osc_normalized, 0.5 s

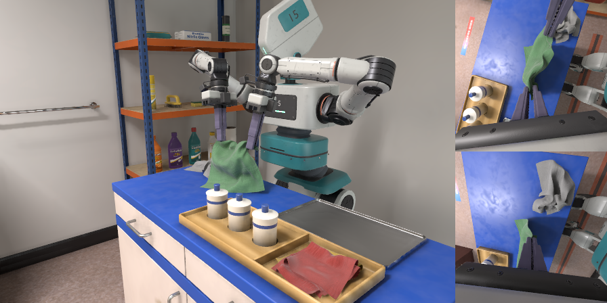R 411 -18 164, 12 21 -97, -99 -1 -12, 2. L 409 145 165, 17 -15 -97, -90 -43 -9, 11. Base. Camera 1114 934 404, -59 -77 -24, -79 61 -1

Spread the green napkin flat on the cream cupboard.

[0.209, -0.110, 0.254, 0.000, -0.155, -0.022, 0.92, 0.250, -0.073, 0.259, 0.052, -0.160, -0.263, 0.92, 0.000, 0.000, 0.000]
